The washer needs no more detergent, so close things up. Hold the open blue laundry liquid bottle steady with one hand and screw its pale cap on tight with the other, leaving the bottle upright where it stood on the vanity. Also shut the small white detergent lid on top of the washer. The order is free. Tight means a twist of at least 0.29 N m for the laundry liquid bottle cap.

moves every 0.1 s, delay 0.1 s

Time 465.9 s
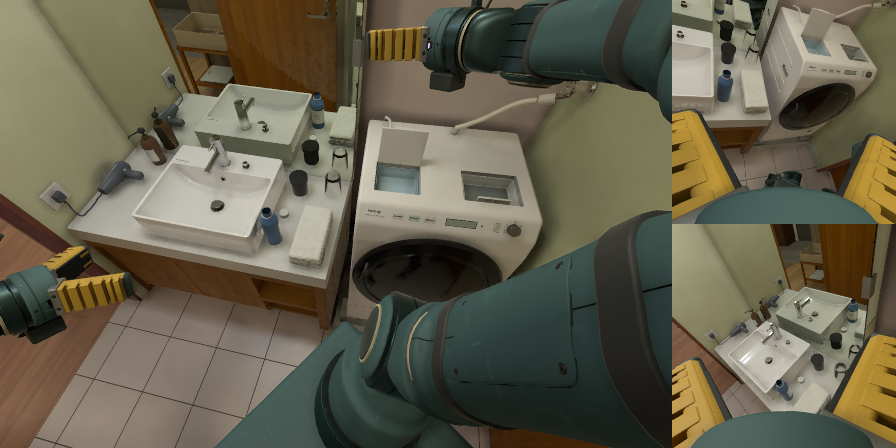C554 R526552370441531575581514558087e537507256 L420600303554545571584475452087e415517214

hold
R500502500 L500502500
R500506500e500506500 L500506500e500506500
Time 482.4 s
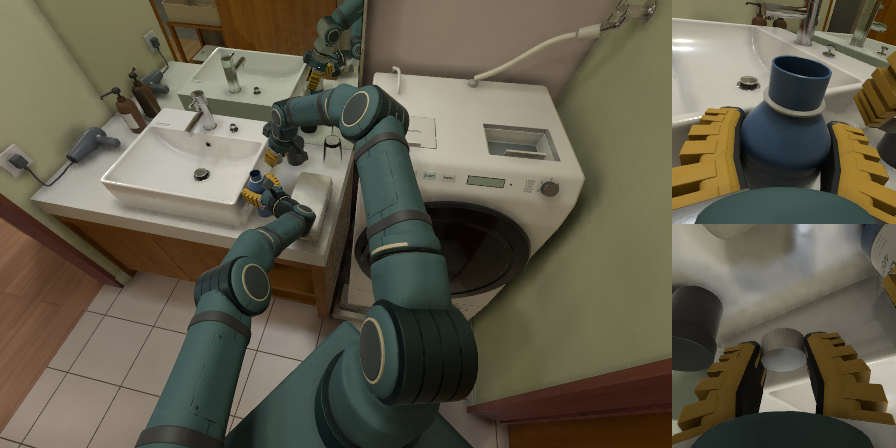C554 R457659433468593520449500414031e520578363 L446668404431510572572499569057e461617300

R500454495499498500500e510472493
R497459488499497500500e510472492
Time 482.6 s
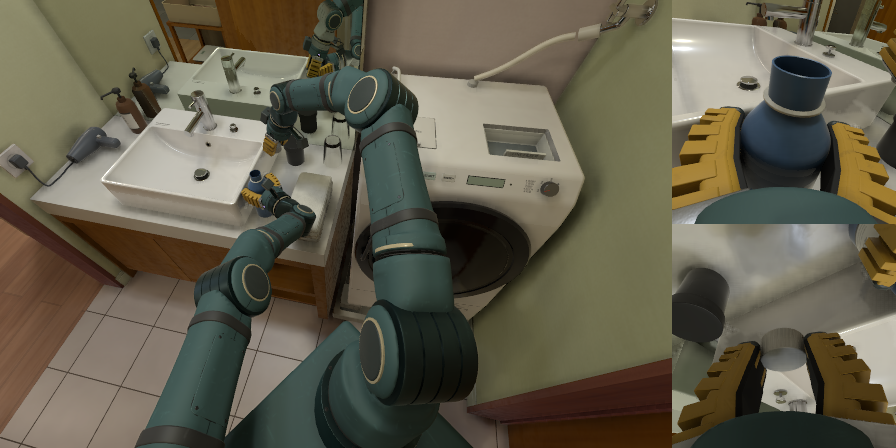C554 R457651432468593519449500414031e521575362 L446668404431510572572500569057e461617300

R493473477500497500500e508472491
R488486468500498500500
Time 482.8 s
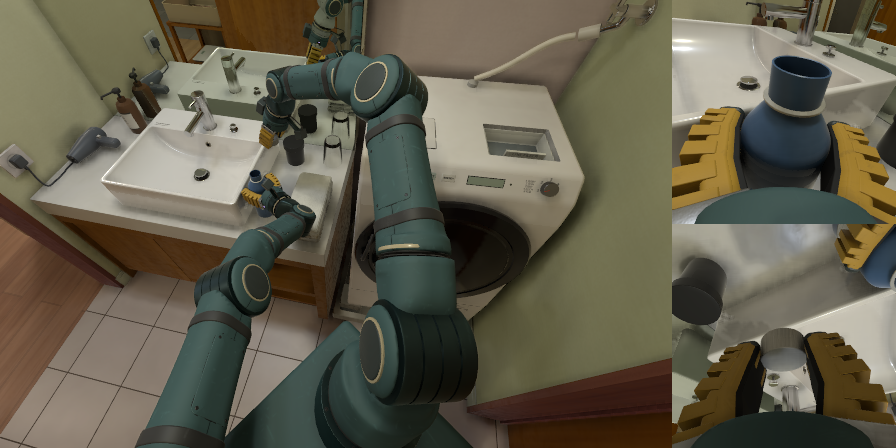C554 R456643429467593518451500413031e523569361 L446668404431510572572499569057e461617300

R486494462500498500500
R485497459500497500500
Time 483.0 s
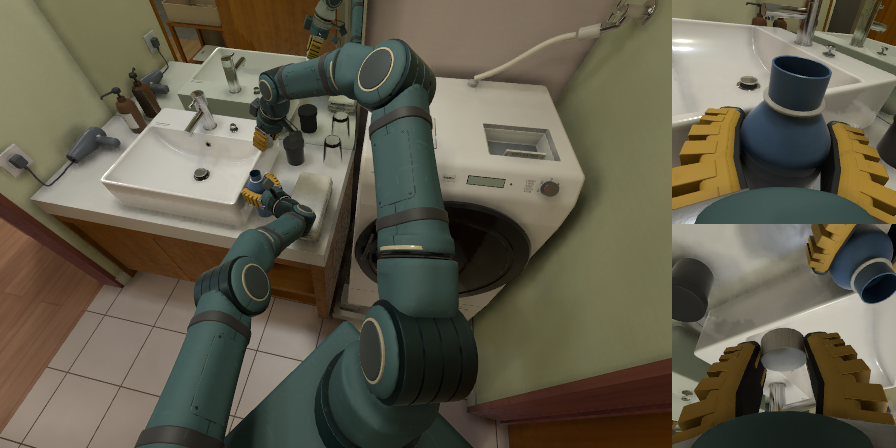C554 R453640419467593518453500412031e524560357 L446668404431510572572499569057e461617300

R487501463
R489503470499499500500
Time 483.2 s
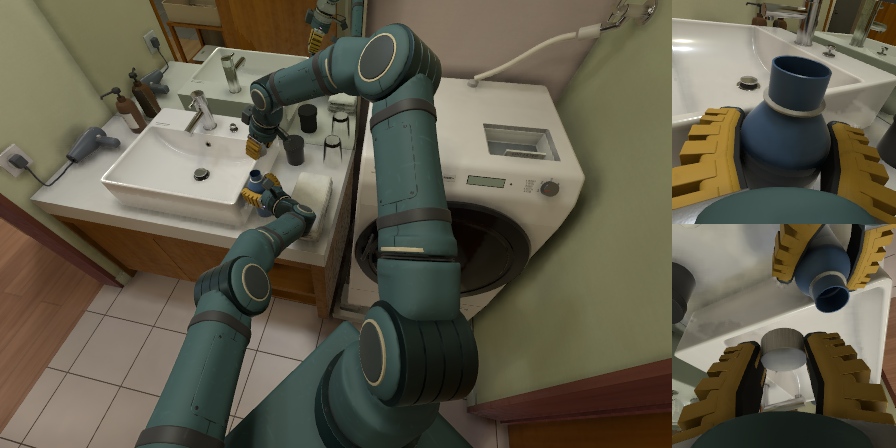C554 R450640412466592518454501411031e524557356 L446668404431510572572499569057e461617300

R492506478499499500500
R495507486
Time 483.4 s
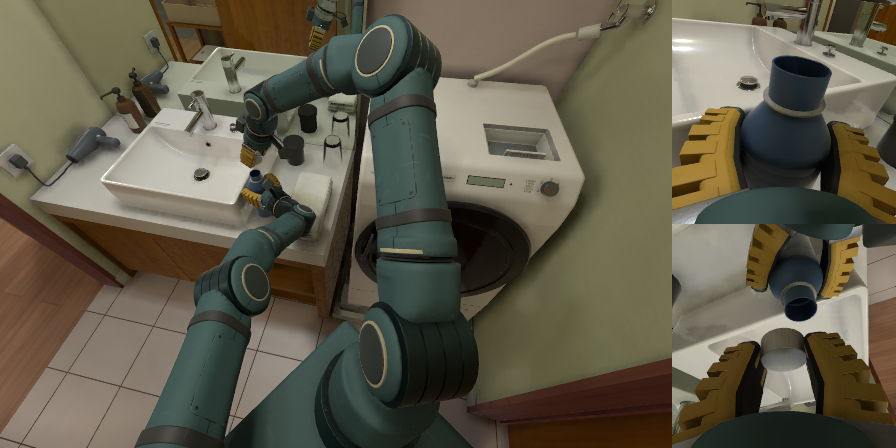C554 R448641406466593517455500411031e523553354 L446668404431510572572499569057e461617300

R497506492
R499504496
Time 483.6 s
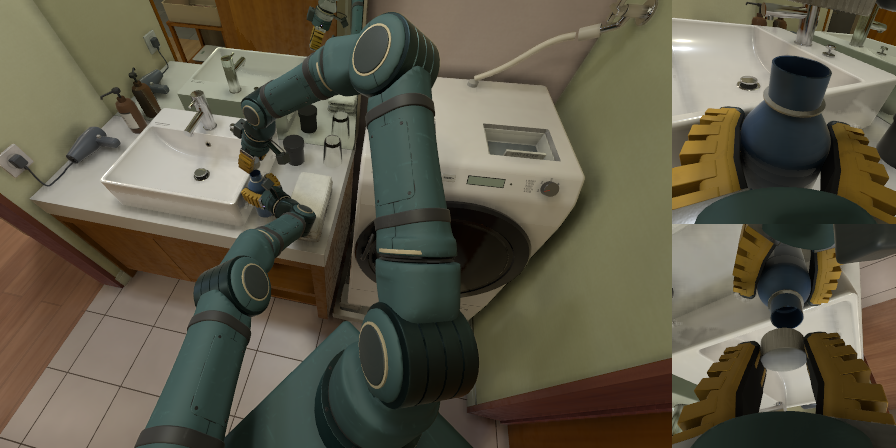C554 R447643403466593517455500411031e521552353 L446668404431510572572499569057e461617300

hold
hold
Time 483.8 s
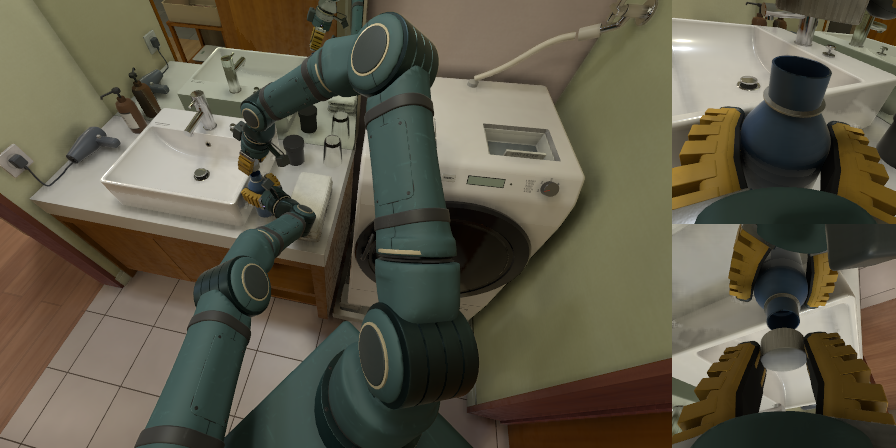C554 R447644403466593517455500411031e521553353 L446668404431510572572499569057e461617300

hold
R500501500
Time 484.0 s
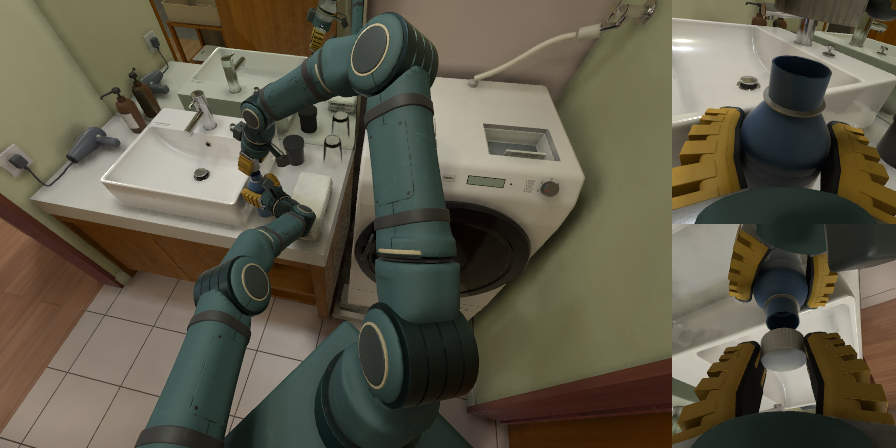C554 R447644403466593517455500411031e521553353 L446668404431510572572499569057e461617300

R500503500
R499504499
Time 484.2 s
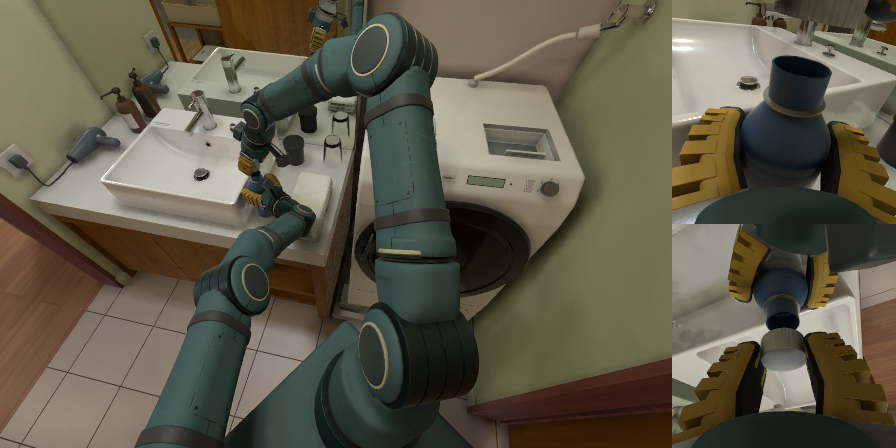C554 R447644403466593517455500411031e521553354 L446668404431510572572499569057e461617300

R499505499
R500506499
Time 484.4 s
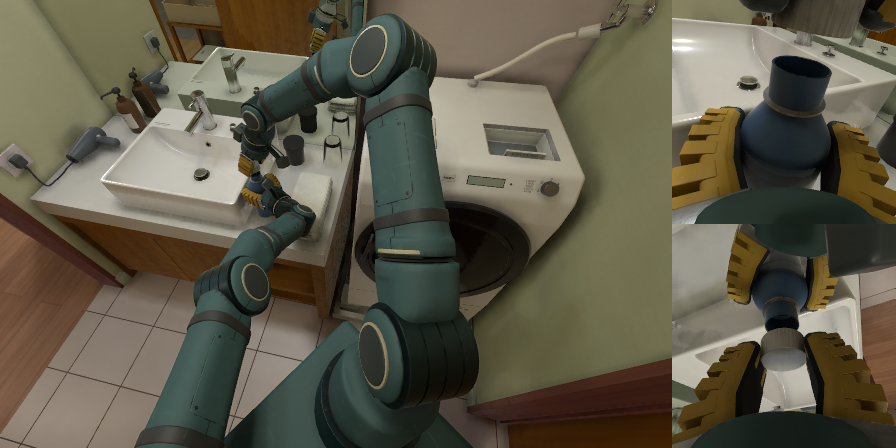C554 R447645403466593517455500411031e521553354 L446668404431510572572499569057e461617300

R501506500
R500505500
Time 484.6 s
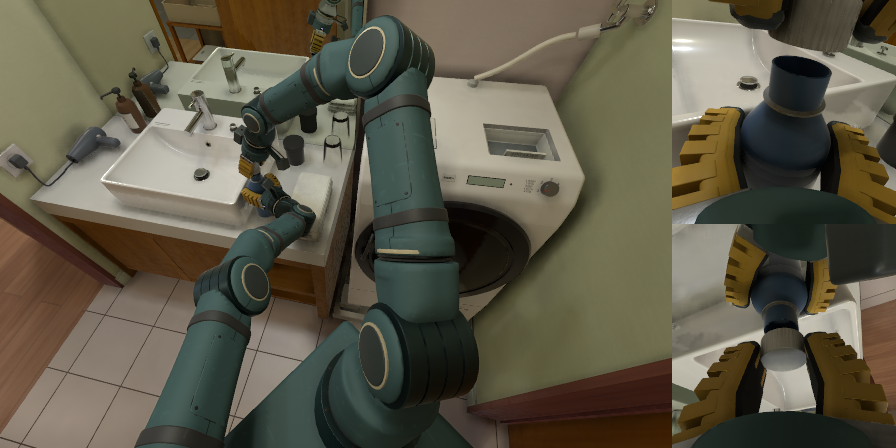C554 R447646402466593517455500411031e521554354 L446668404431510572572500569057e461617300

R500506500
R500506500
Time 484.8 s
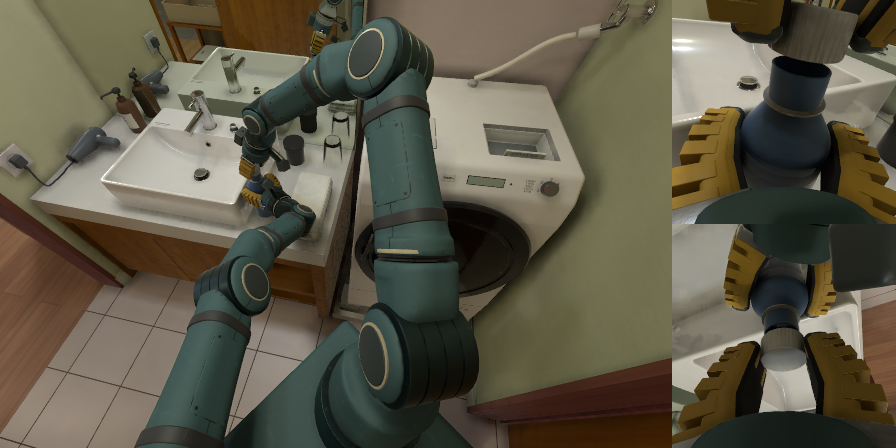C554 R447647402466593517455500411031e520554354 L446668404431510572572499569057e461617300

R500506500
R500505500
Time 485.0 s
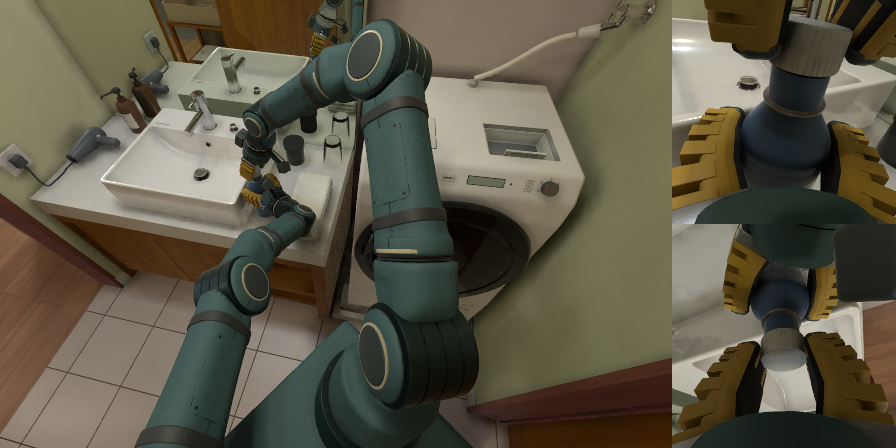C554 R447649402466593517455500411031e520555355 L446668404431510572572500569057e461617300

R500505500
R500506500
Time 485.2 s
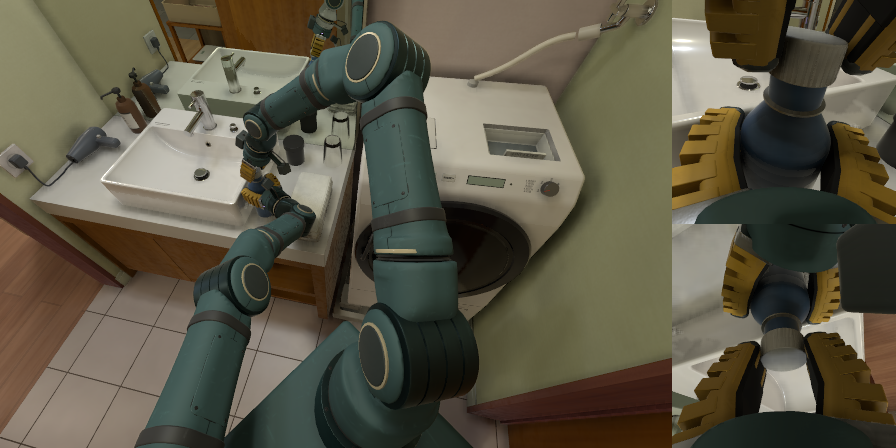C554 R447650403466593517455500411031e520555355 L446668404431510572572500569057e461617300

R500506500
R500505500
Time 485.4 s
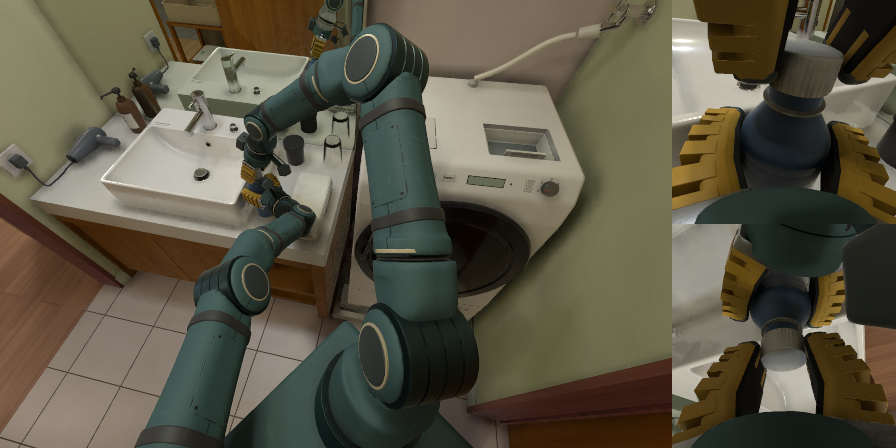C554 R447651402466593517455500411031e519556355 L446668404431510572572500569057e461617300

R500506500
R500506500
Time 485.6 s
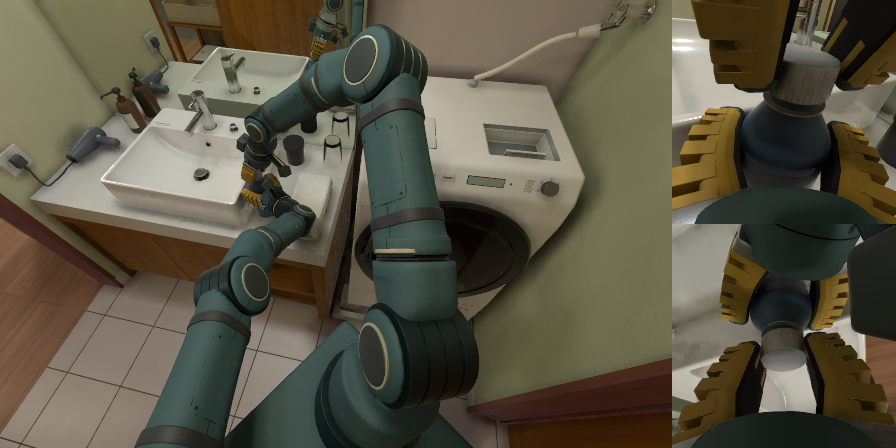C554 R447652403466593517455500411031e519557356 L446668404431510572572499569057e461617301

R500500500
hold
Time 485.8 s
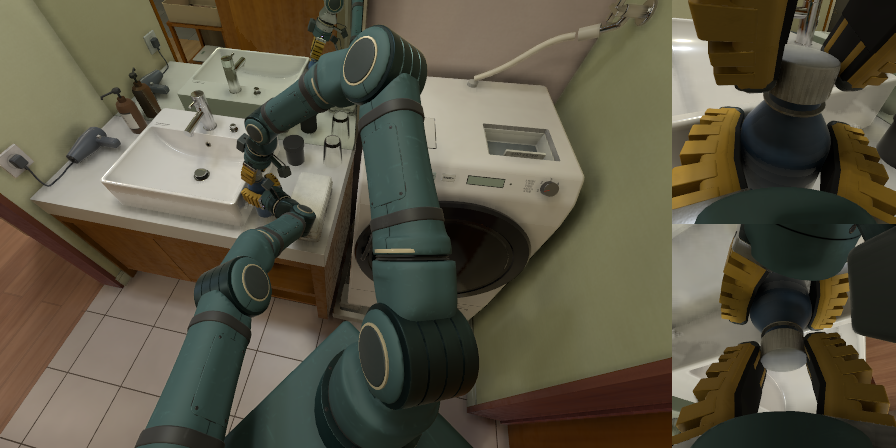C554 R447652403466593517455500411031e519557356 L446668404431510572572499569057e461617301

hold
hold
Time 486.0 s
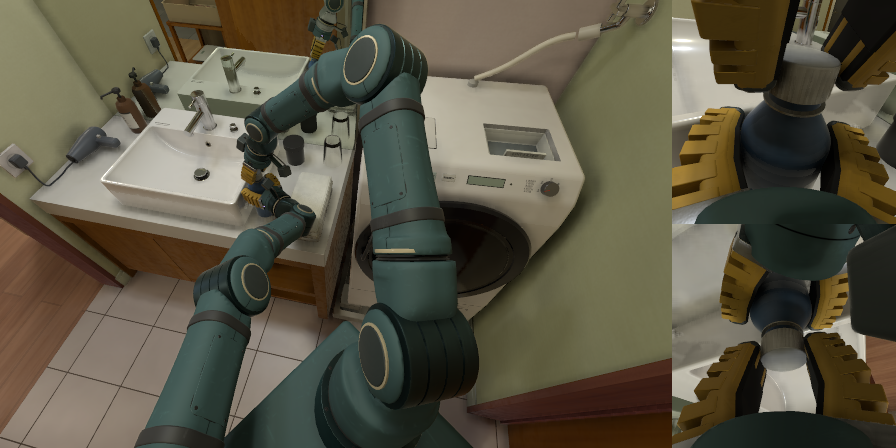C554 R447652403466593517455500411031e519557355 L446668404431510572572499569057e461617300

hold
hold
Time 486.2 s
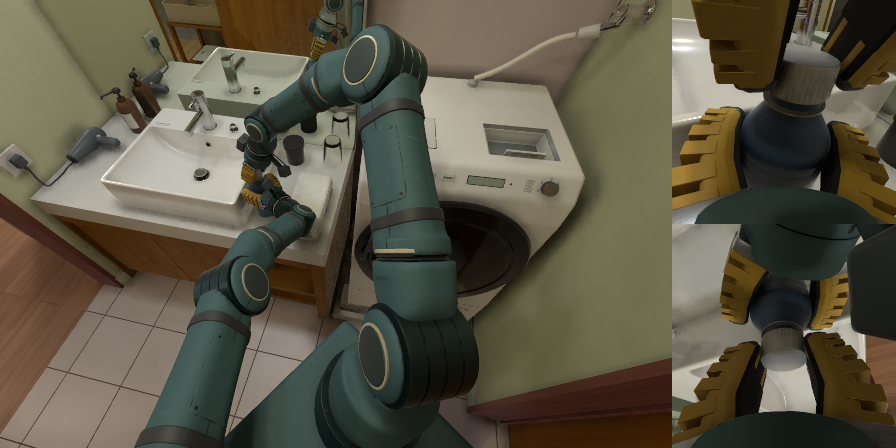C554 R447652403466593517455500411031e519557355 L446668404431510572572499569057e461617300

R500500500500500500522
hold
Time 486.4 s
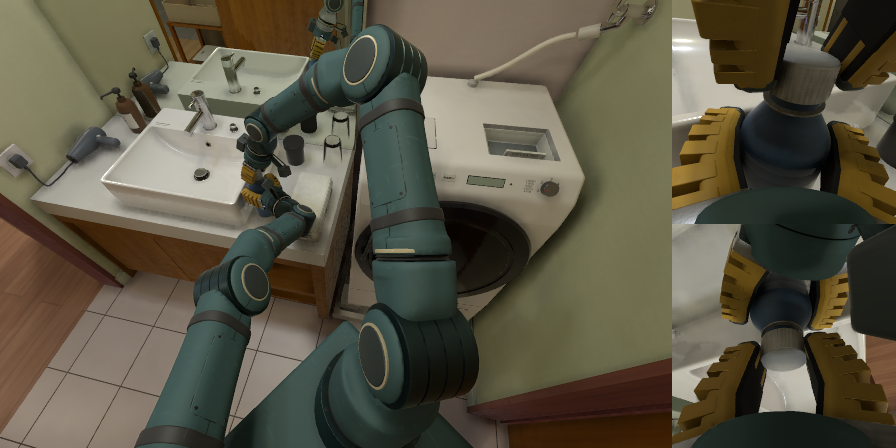C554 R447652403466593517455500411031e519557355 L446668404431510572572499569057e461617300

hold
hold
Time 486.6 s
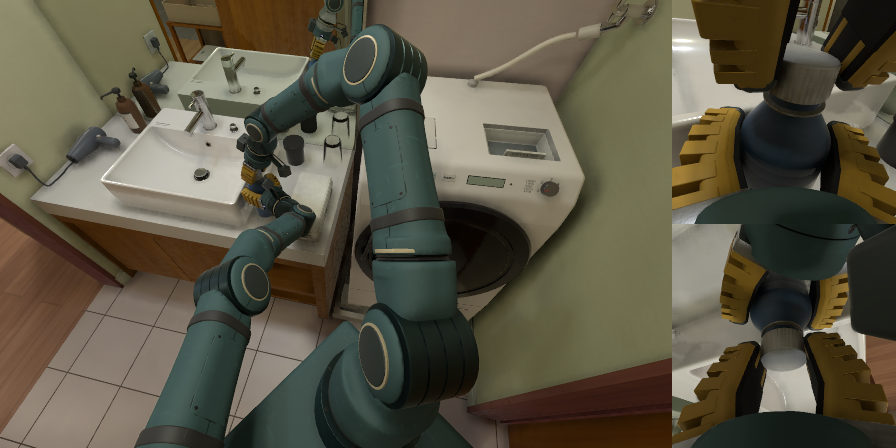C554 R447652403466593517455500411036e519557355 L446668404431510572572499569057e461617300

hold
hold
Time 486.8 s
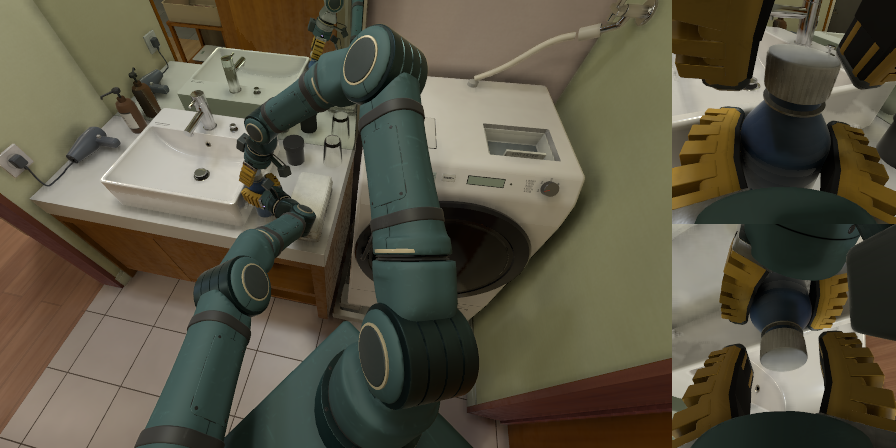C554 R447652403466593517455500411051e519557355 L446668404431510572572499569057e461617300

R500500500500498499500
R500501500501493496500
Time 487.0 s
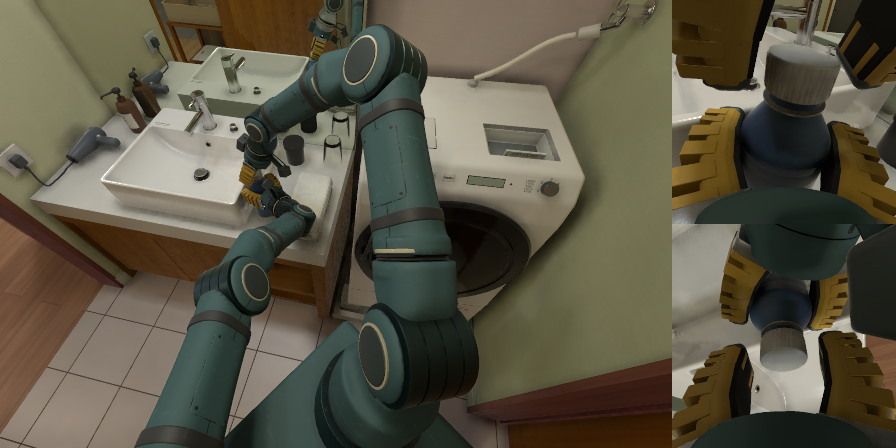C554 R447652403466593517456500410051e519557355 L446668404431510572572499569057e461617300

R500501500501486491500
R499502500501475485500
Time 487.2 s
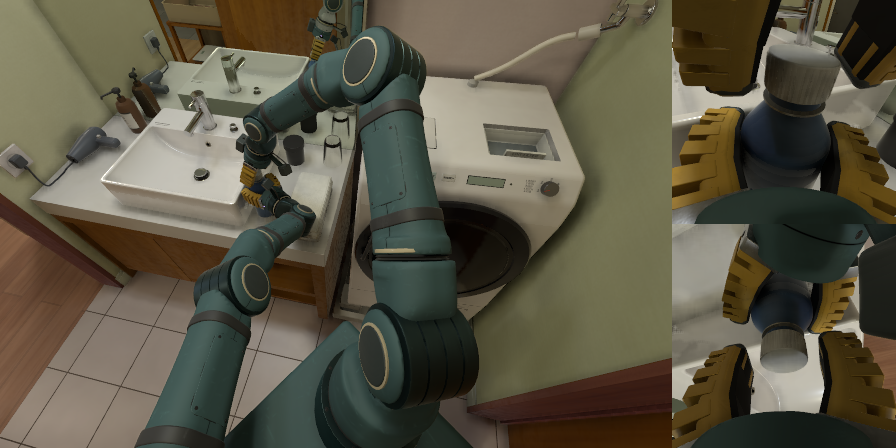C554 R447652402469594515462503407051e519557356 L446668404431510572572499569057e461617300

R499502500500466481500
R499503500498460480500
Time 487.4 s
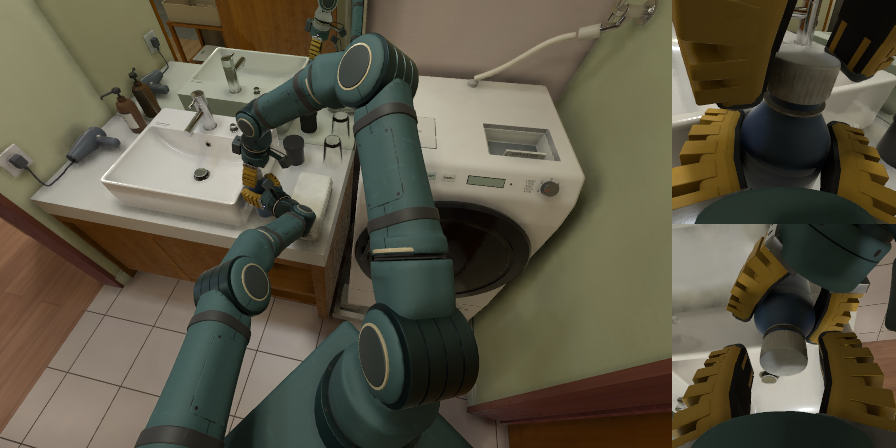C554 R447653403479597510484507401051e517560357 L446668404431510572572499569057e461617300

R500502501498457482500
R500502500498454487500
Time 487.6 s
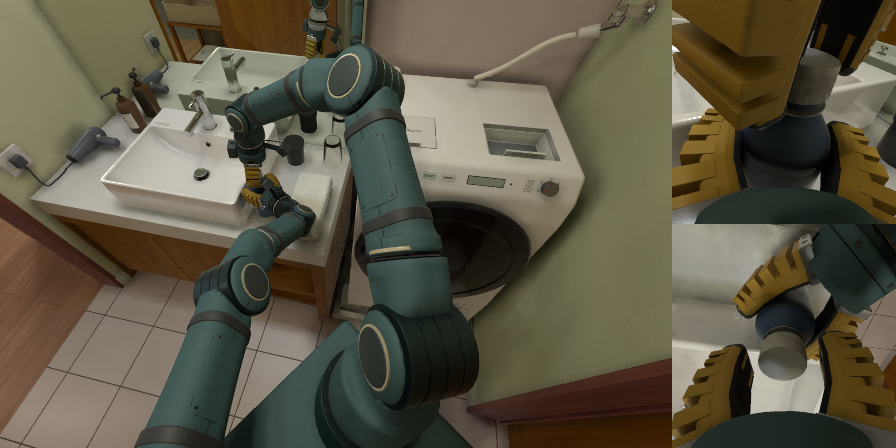C554 R447653403491600503516505401051e513564358 L446668404431510572572500569057e461617300

R500501500499453493500
R500501500500453497500
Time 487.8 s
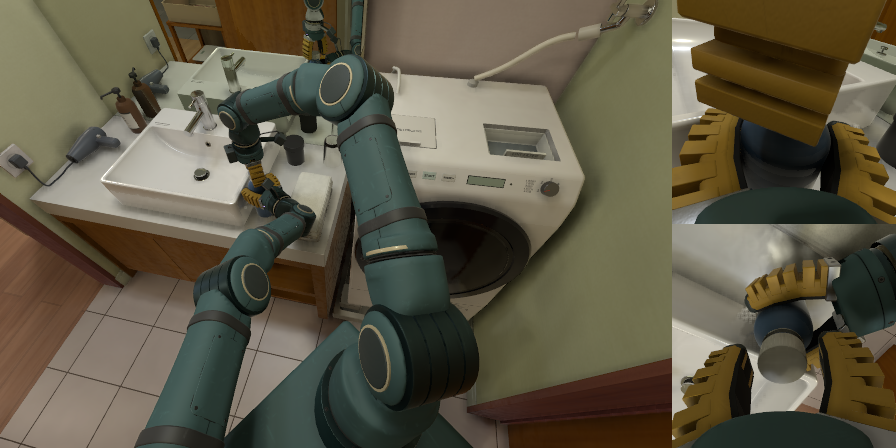C554 R446654403499600500550501413051e510568359 L446668404431510572572500569057e461617300

R500500500500453499500e506510504
R500500500500453500500
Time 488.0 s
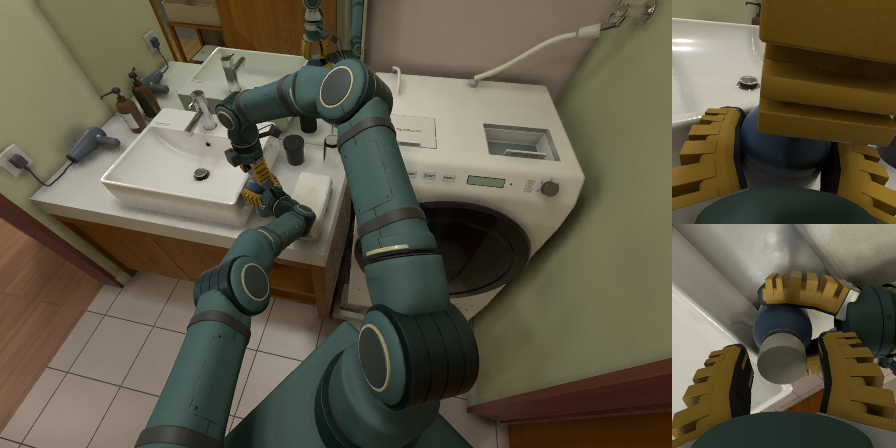C554 R447654403501600500577500436051e510570359 L446668404431510572572500569057e461617300

R501501500499452500500
R499500500500454500500
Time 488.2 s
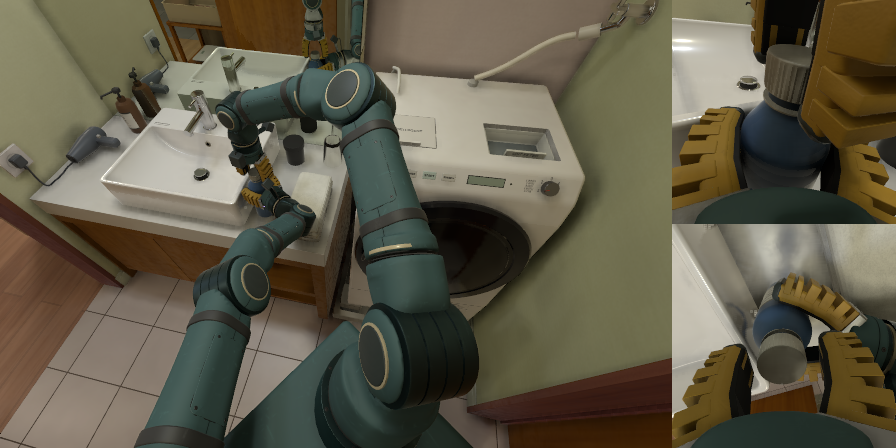C554 R447654403501600500594499467051e512572360 L446668404431510572572500569057e461616300

R500500500500459500500
R500500500500471500500
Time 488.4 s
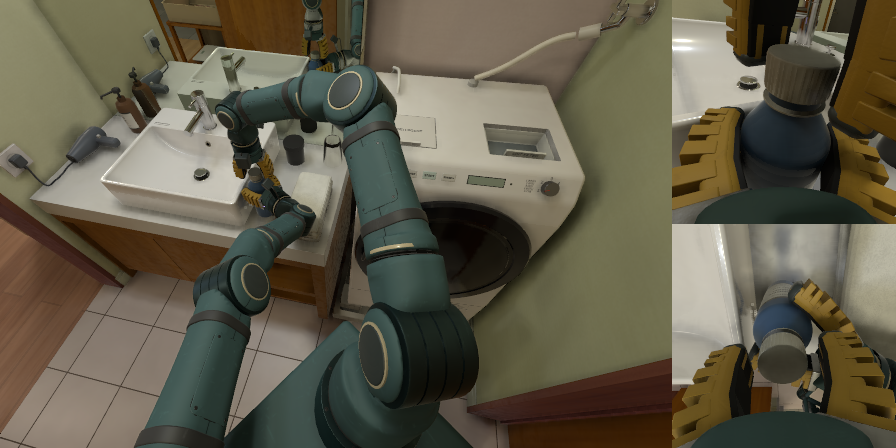C554 R447653403501600500600499500051e512573361 L446668404431510572572499569057e461616301

R500500500500482500468
hold
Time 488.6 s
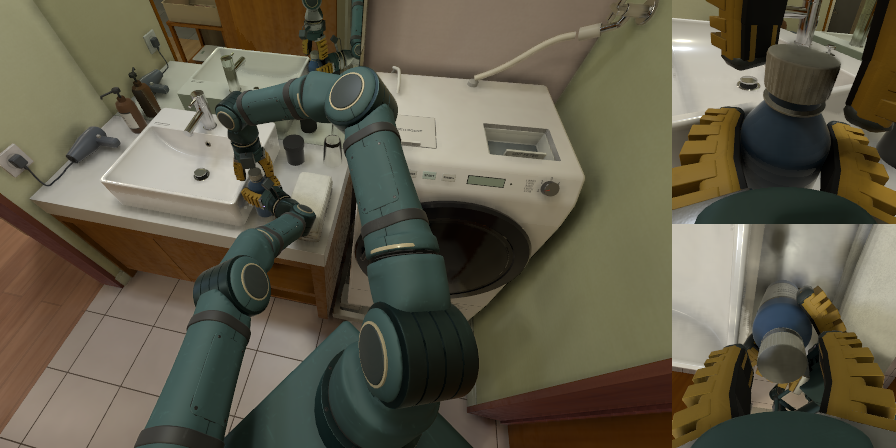C554 R447653403501600500598499520051e513574361 L446668404431510572572500569057e461616300

R500500500500498500500
hold
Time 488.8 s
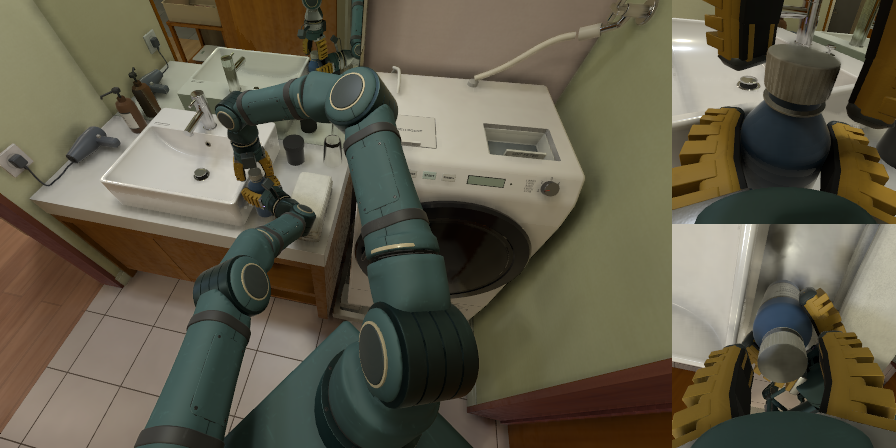C554 R447653403501600500597499523051e513574361 L446668404431510572572499569057e461616301

hold
hold
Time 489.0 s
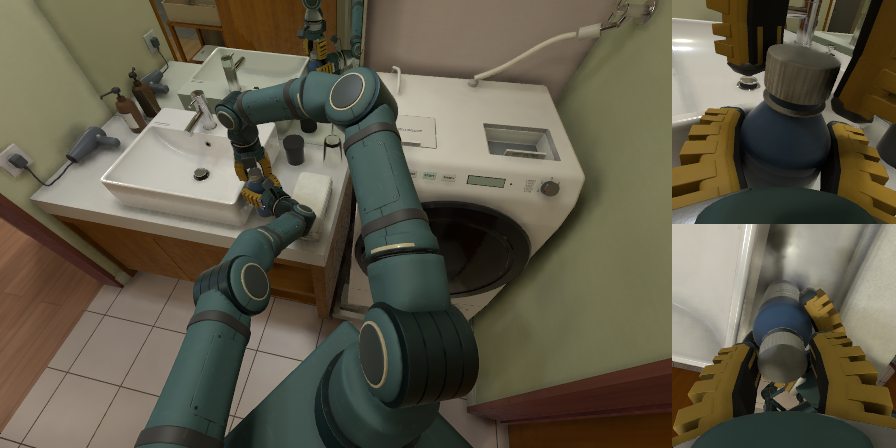C554 R446653403501600500597499524032e513574361 L446668404431510572572500569057e461616300

hold
hold
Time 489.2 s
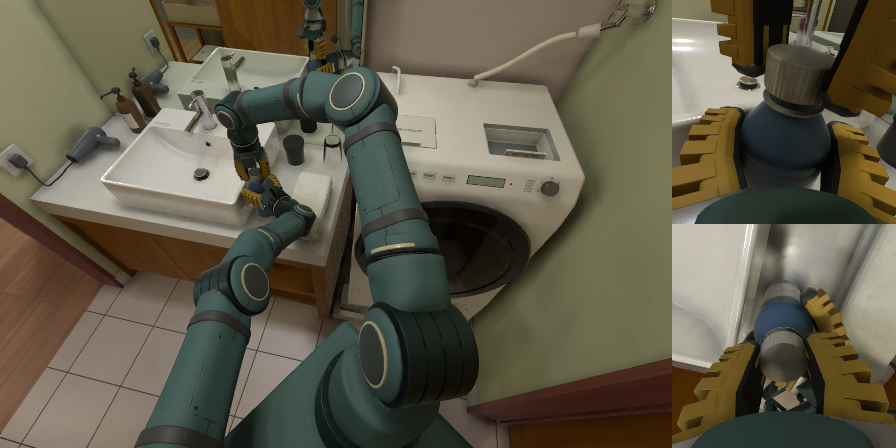C554 R446653403501600500597499524031e513574361 L446668404431510572572500569057e461617301

hold
hold
R500502500500512500500
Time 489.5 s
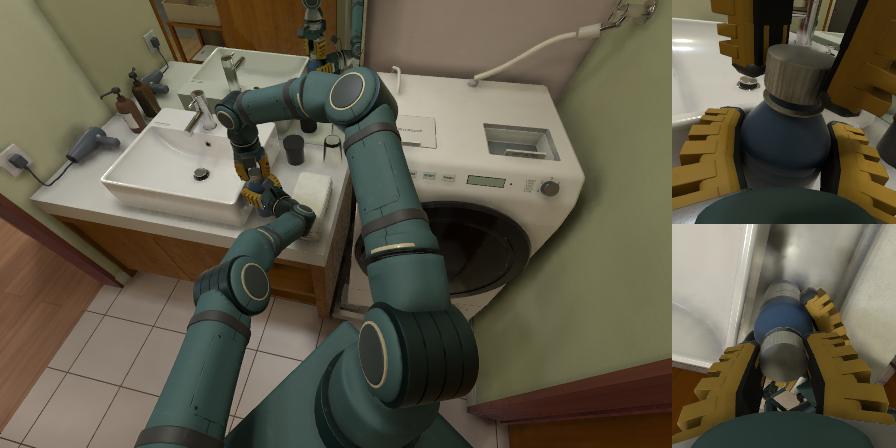C554 R446653403501600500597499524031e513574361 L446668404431510572572500569057e461617301

R500502500500525500500
R500502500500538500500e498498499
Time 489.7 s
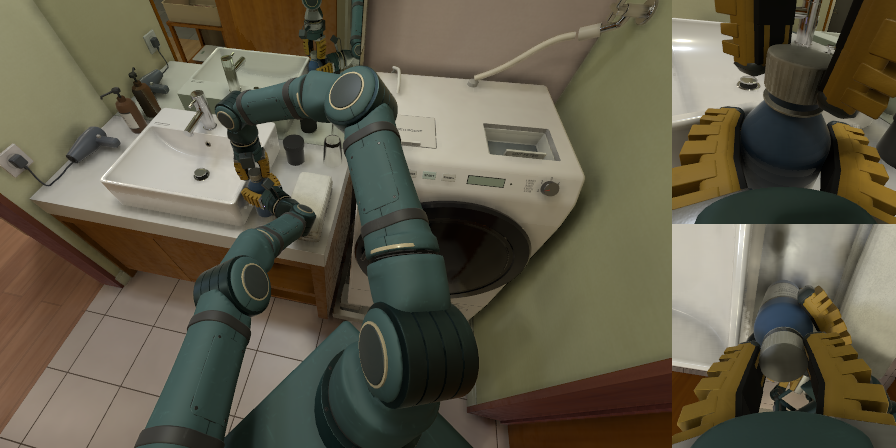C554 R446653403500600500599499511031e513573361 L446668404431510572572499569057e461617301

R501502500500549500500
R501502500500555500500
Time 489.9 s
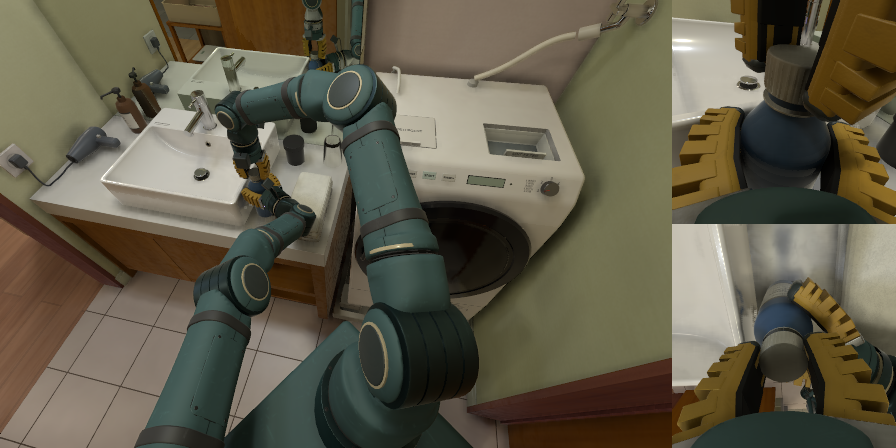C554 R446653403500600500595500470031e512572360 L446668404431510572572500569057e461617301

R500502500500554500500
R500502500500554500500
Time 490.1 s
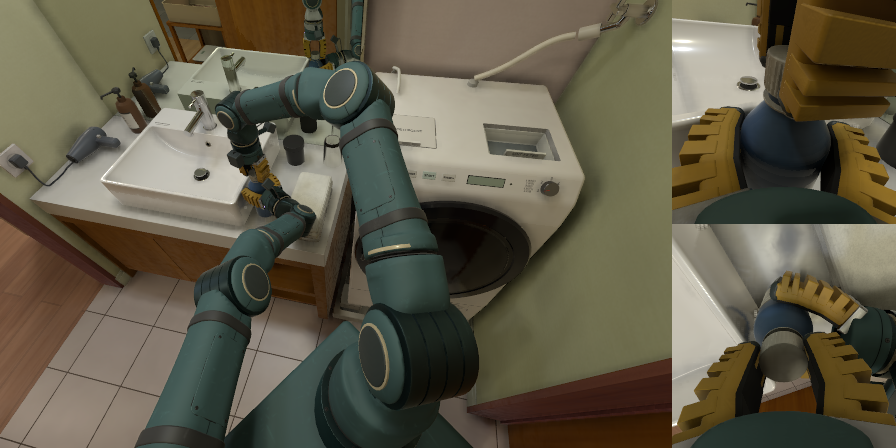C554 R446653403500600500576500435031e510570360 L446668404431510572572500569057e461617301

R501502500500555500500e495495498
R501502500500556500500
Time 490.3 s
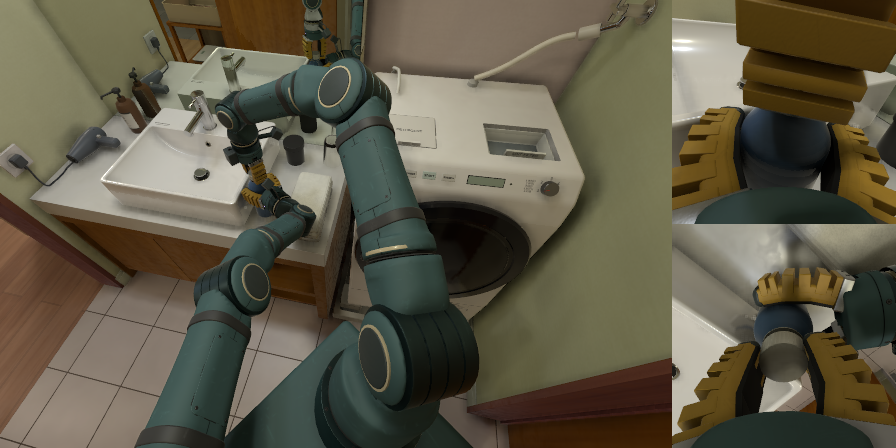C554 R446653403500600500553500415031e509569359 L446668404431510572572499569057e461617301

R501502500500556500500
R501502500500554500500
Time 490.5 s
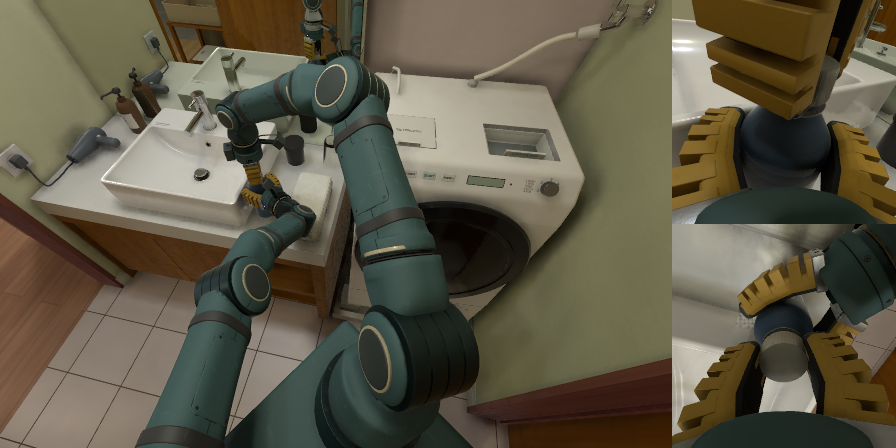C554 R446654403500600500503500400031e507567358 L446668404431510572572500569057e461617300

R501502500500554499500
R501502500500555499500
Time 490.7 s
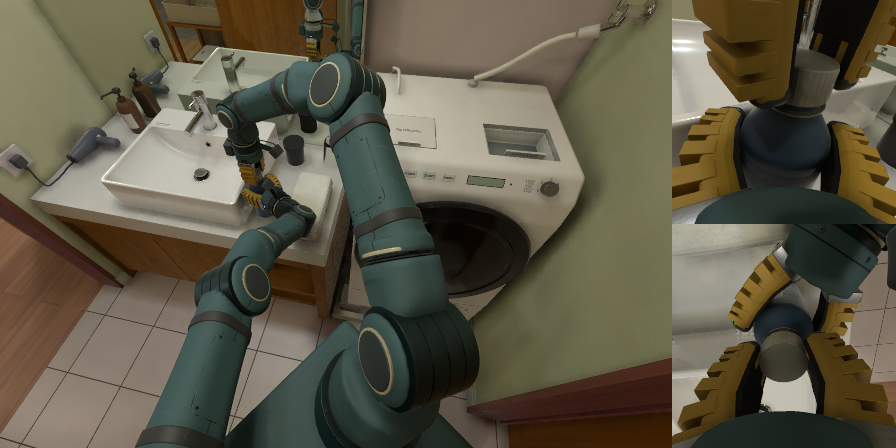C554 R446654403500600500474500403031e507566358 L446668404431510572572500569057e461617300

R501502500500556499500e492495496
R501502500500555499500
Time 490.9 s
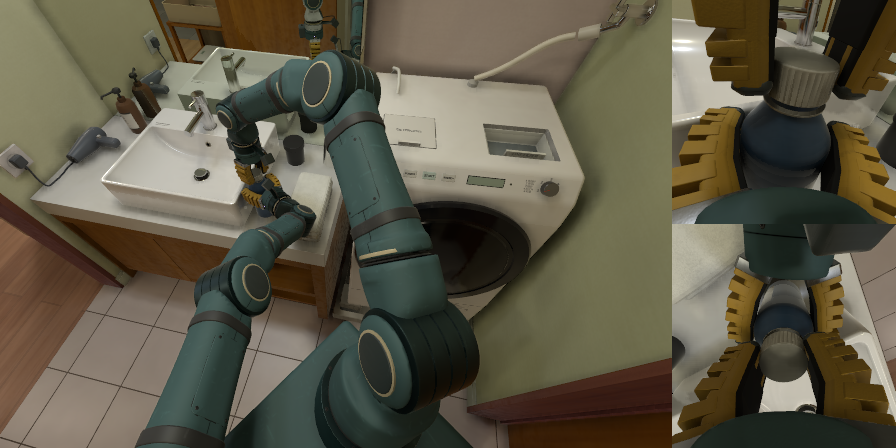C554 R446654403500600500429500430031e504564356 L446668404431510572572499569057e461617301

R501502500500554499500
R501502500500554499500
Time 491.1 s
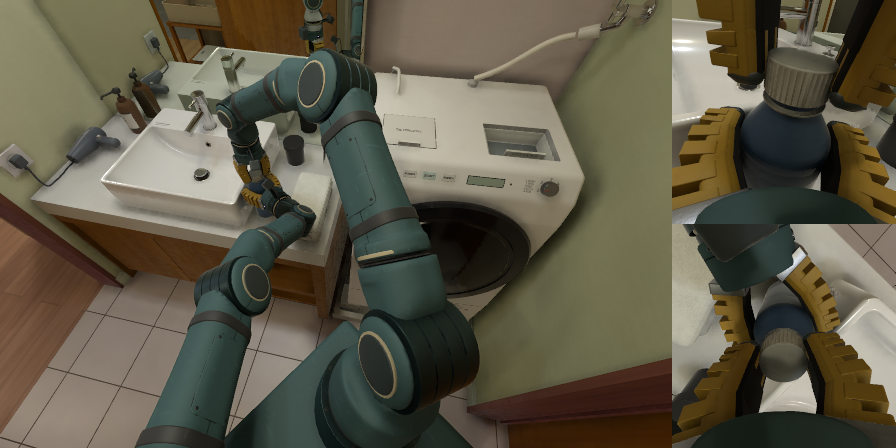C554 R446654403500600499411499455031e503564356 L446668404431510572572499569057e461617300

R501502499500554499500
R501502499500554499500
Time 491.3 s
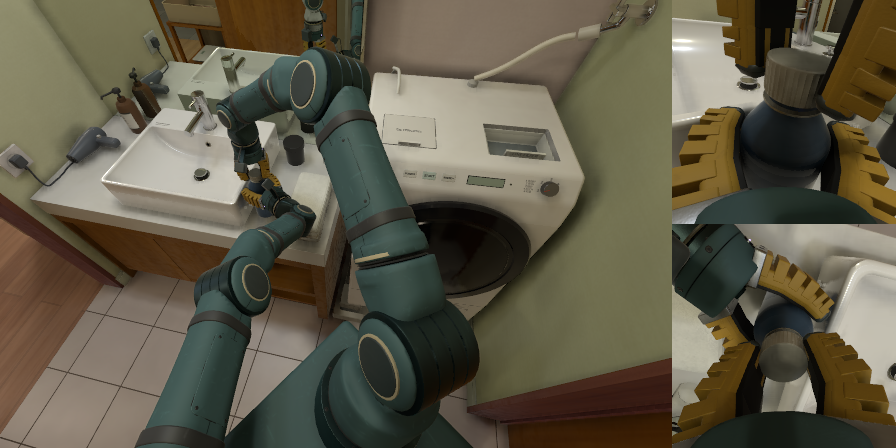C554 R446654403500600500400500494031e500562354 L446668404431510572572499569057e461617300

R501502499500553499500e491496495
R500502499500551499500
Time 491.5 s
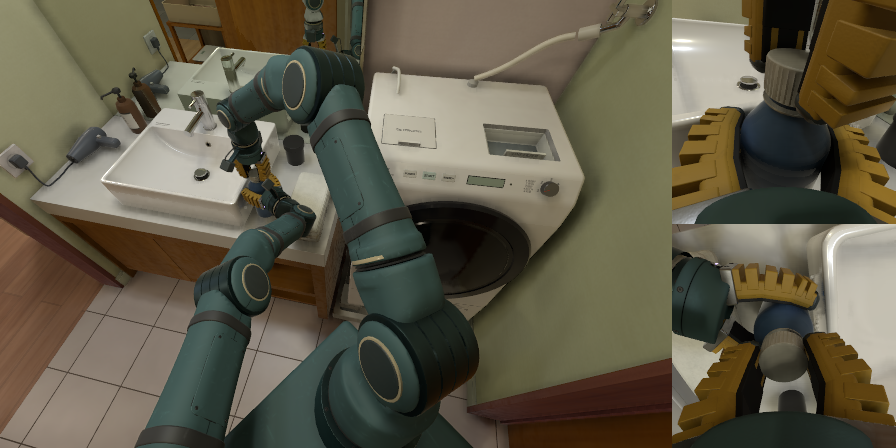C554 R446654403500600500409500542031e497560352 L446668404431510572572499569057e461617301

R501502499500548499500
R500502499500540499500
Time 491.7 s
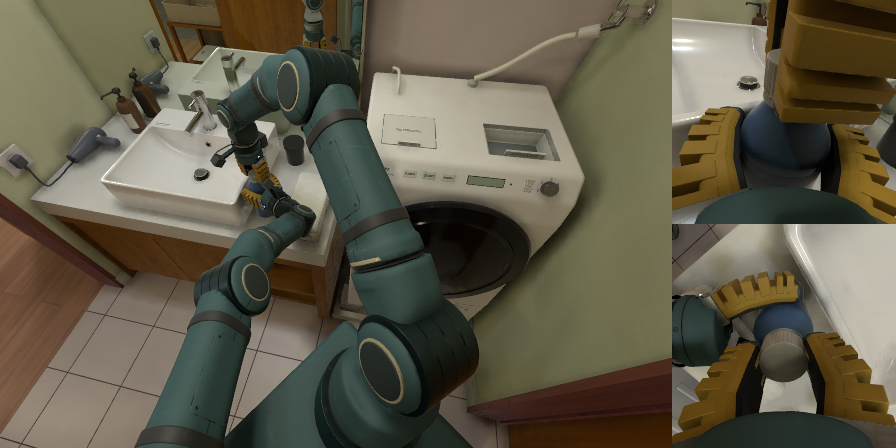C554 R446654403500600500425500566031e496560352 L446668404431510572572499569057e461617300

R500501499500534499500
R500501500500529499500
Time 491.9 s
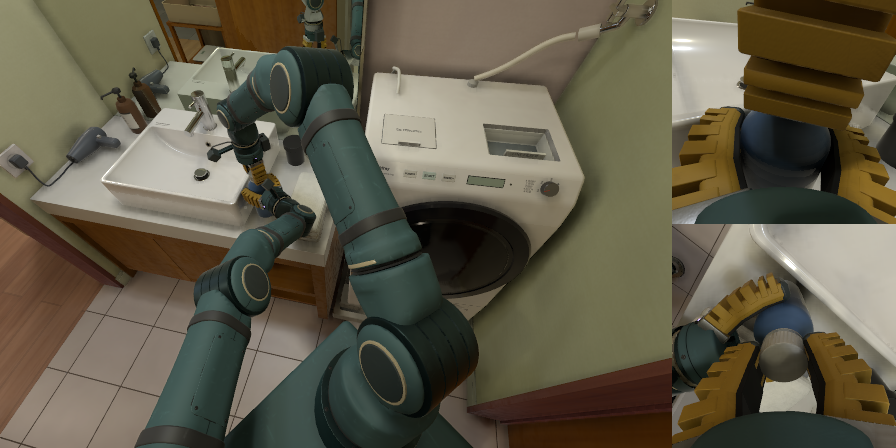C554 R446654403500600500446500584031e494559350 L446668404431510572572499569057e461617301

R500501499500523499500
R500501499500517499500
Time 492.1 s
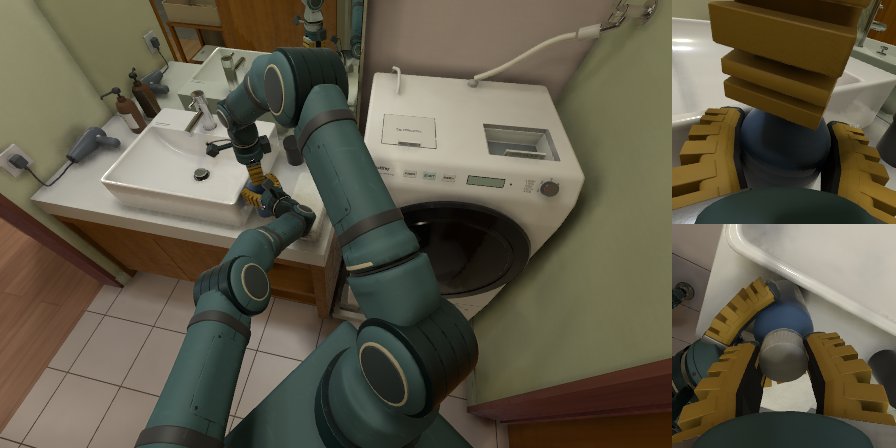C554 R446654403500600500464500593031e492558349 L446668404431511572572499569057e461617301

R500501499499513500500
R500501500499510500500
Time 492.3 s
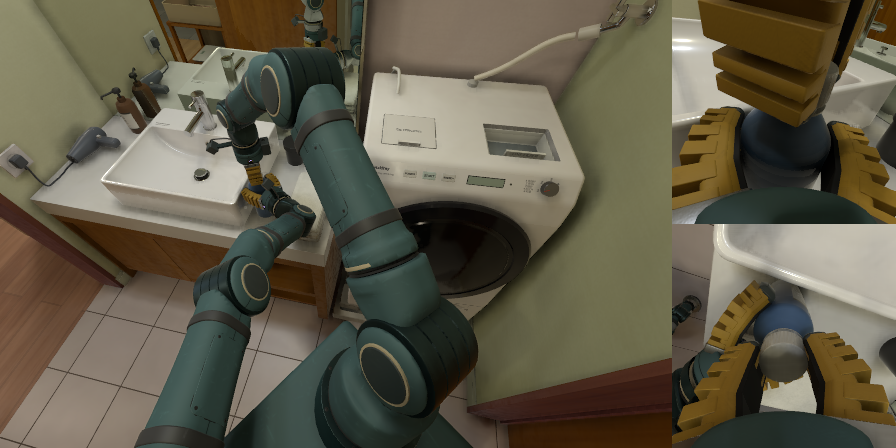C554 R447654403500600500477500597031e491558349 L446668404431510572572500569057e461617301

R500501500500507499500
hold
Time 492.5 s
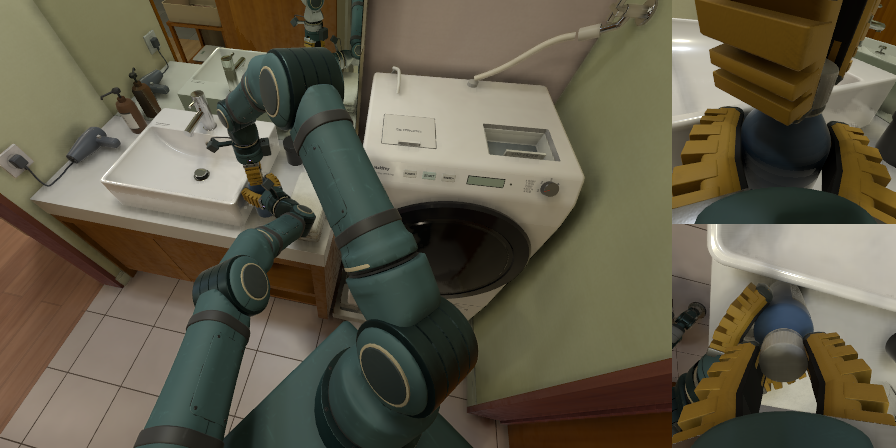C554 R446654403500600500482500598030e491558348 L446668404432511573573500568057e461616301

hold
R500501500499503500500
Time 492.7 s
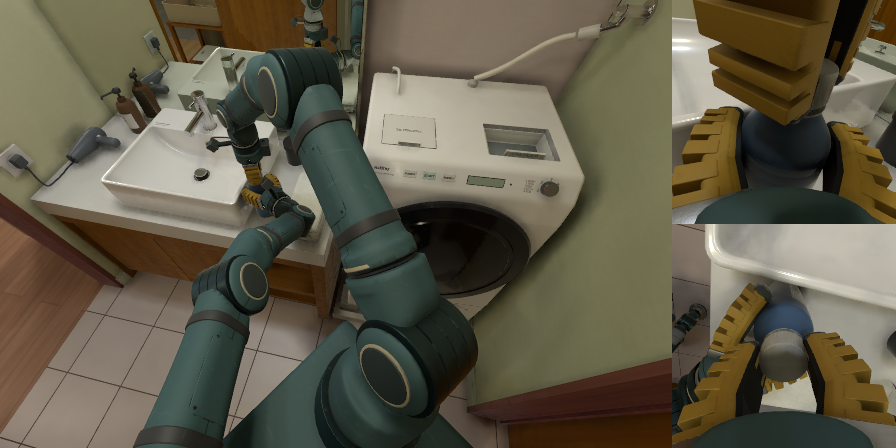C554 R446654403500600500482500598030e490558348 L446668404432511573573500568057e460616301

R500501499499504500500
hold
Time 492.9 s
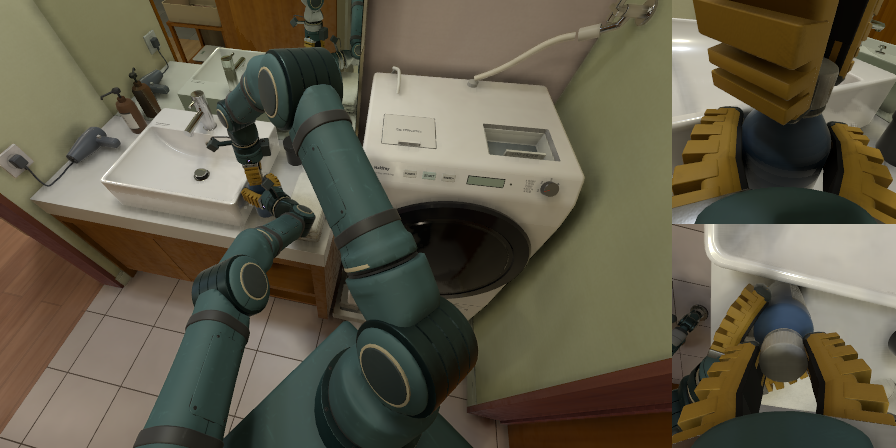C554 R447654403500600500484500599030e491558348 L446668404432511573573500568057e460616301

hold
R500501500500503500500
